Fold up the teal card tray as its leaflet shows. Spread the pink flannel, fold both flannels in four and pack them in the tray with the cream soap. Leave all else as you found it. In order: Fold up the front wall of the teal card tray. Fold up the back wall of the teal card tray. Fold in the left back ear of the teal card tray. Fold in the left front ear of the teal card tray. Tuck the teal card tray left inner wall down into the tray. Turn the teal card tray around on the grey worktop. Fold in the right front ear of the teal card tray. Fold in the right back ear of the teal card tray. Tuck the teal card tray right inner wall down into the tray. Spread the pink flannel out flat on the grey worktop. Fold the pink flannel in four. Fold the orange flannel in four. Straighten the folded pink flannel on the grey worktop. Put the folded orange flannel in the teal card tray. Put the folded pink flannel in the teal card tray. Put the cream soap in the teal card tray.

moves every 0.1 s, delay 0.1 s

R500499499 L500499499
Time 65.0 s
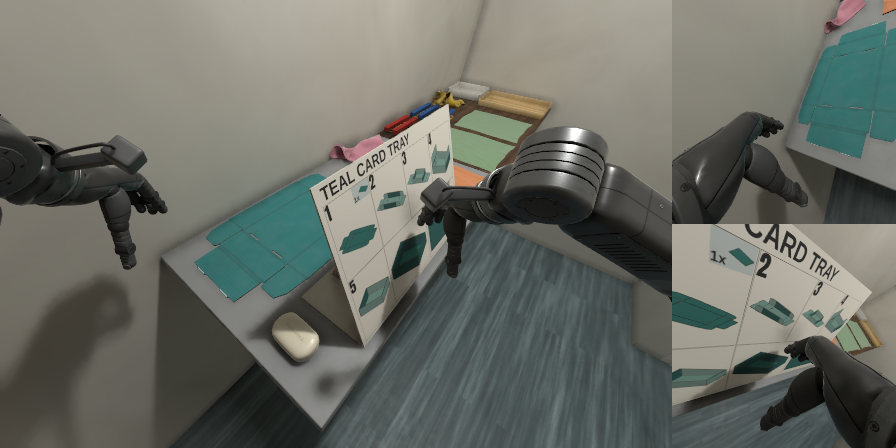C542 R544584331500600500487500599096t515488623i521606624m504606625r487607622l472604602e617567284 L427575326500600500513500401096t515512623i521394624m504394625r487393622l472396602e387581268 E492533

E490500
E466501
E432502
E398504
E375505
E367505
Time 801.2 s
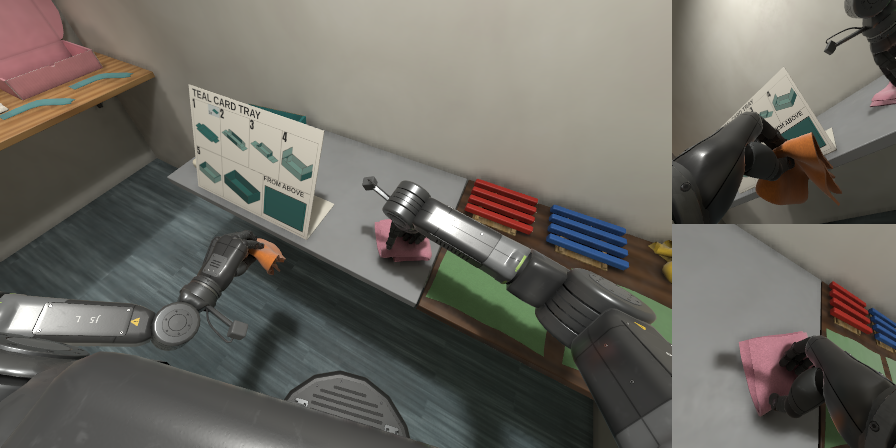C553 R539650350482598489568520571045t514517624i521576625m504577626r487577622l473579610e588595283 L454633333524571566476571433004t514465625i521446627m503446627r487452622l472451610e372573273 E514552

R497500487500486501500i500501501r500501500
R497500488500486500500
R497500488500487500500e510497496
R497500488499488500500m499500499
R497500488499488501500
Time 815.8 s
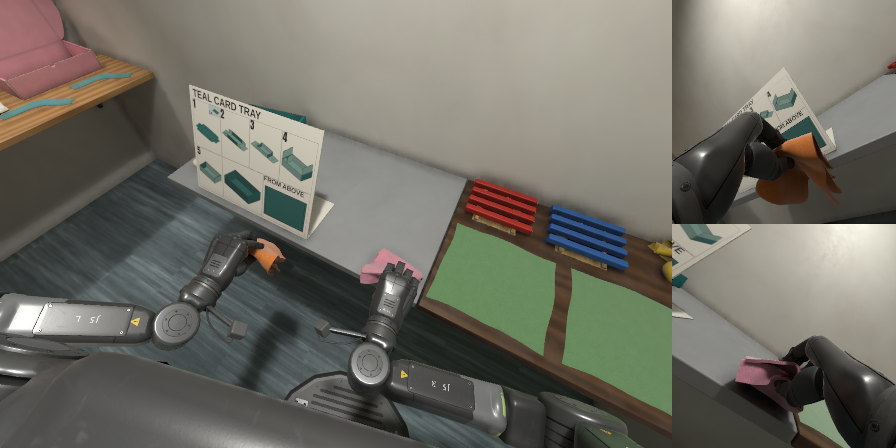C553 R531645321529570565528429564006t517540622i521562625m504561625r487557622l473558609e585624248 L454633333524571566476571434004t514465625i521446627m503446627r487452622l472451610e372573273 E514552

R505511507489500505500
R504508506488500505500
R503505504488500505500
R503503502489500505500
R503502502489500506500
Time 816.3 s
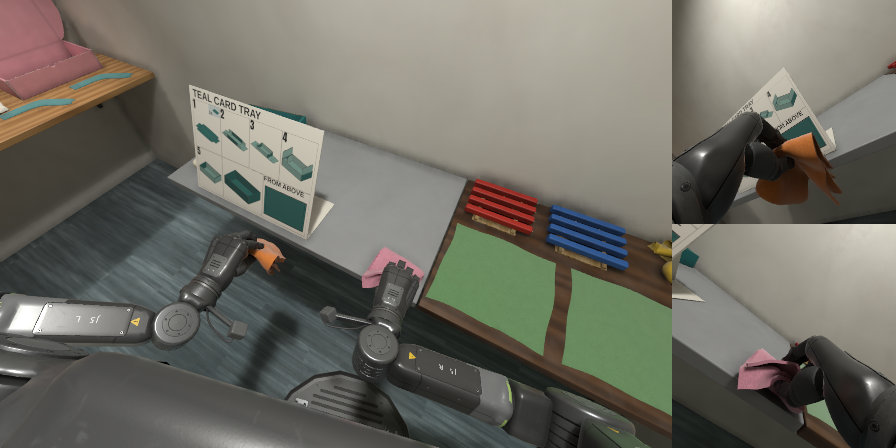C553 R532650323523583551534444576007t517539622i521562625m504561625r487557622l473558609e587623249 L454633333524571566476571434004t514465625i521446627m503446627r487452622l472451610e372573273 E514552

R502502503488500506500r500499500
R502501503488500505500
R502501503488500505500e502497507
R502501502489500505500
R503501502489500505500
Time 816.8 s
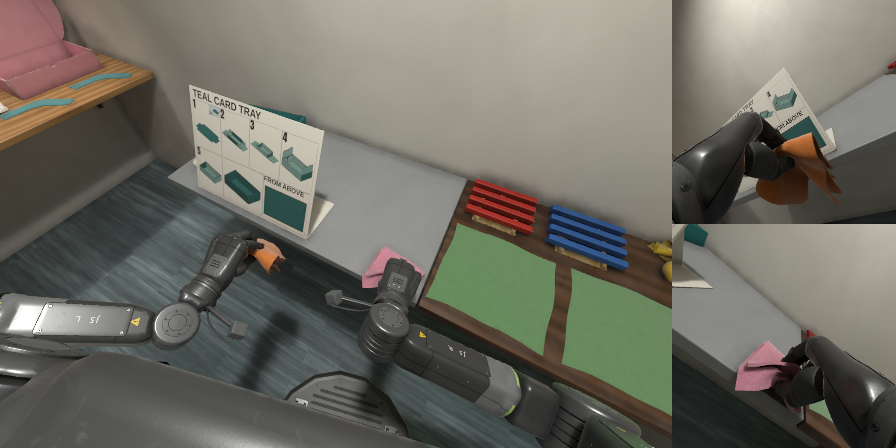C553 R533652324515593534538463585007t517539622i521561625m504560625r487556622l473558609e587622251 L454633333524571566476571434004t514465625i521446627m503446627r487452622l472451610e372573273 E514552

R503501502488500505500
R503501502488500505500t500514495i500490497m500495499
R502501502490500505500t501517493i499489496m500495498
R501501501493500504500t501518493i499489496m500495498l500499500
R501502500495500503500t500516494i499490497
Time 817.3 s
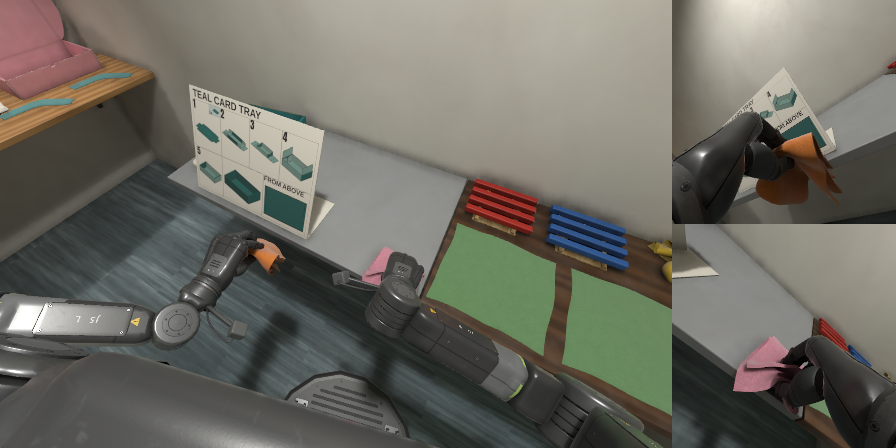C553 R533652324507598517540482590006t517538623i521560625m504559624r487556622l473558609e588620254 L454633333524571566476571434004t514465625i521446627m503446627r487452622l472451610e372573273 E514552

R500502498496500501500t500514495i500491497m500496499
R500502497497500501500t500509497i500494499m500498500r500501500l500502500
R499502497497500501500t499500500i500499500m500501501r500505500l500506500
R500502497t498492501i500505501m500506501r501509499l499510500
R500502497497500501500t498494501i501503500m500503501r501506499l500506500
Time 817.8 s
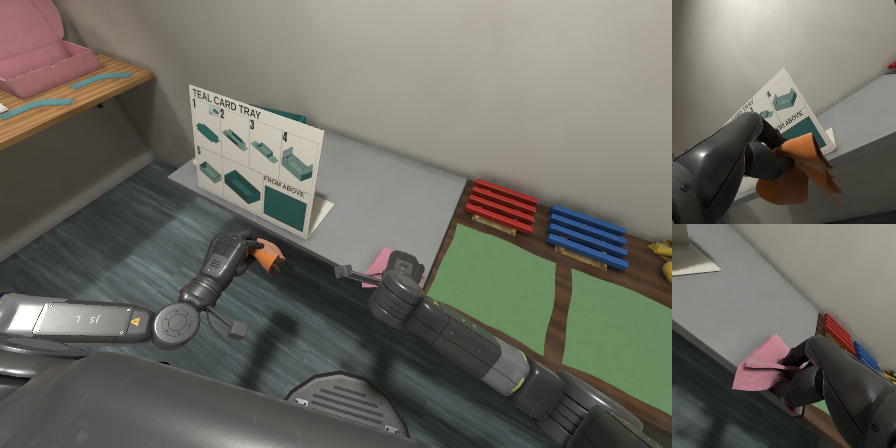C553 R533652323505599510540489591008t517537624i521560625m504560625r487558622l473559609e587620254 L454633333524571566476571434004t514465625i521446627m503446627r487452622l472451610e372573273 E514552

R500502497497500502500t499489501i501508500m500508501r501510499l500508500
R500502497497500502500t500496500i501504500m500504501r500503500l500502500
R499501498498500501500t500493500i500509500m500510500r500507500l500506500
R499500498498500501500t500499499i500505500m499506500r499502501l500501500
R499500498498500501500t500494500i500510500m499511500r500506501l500506500
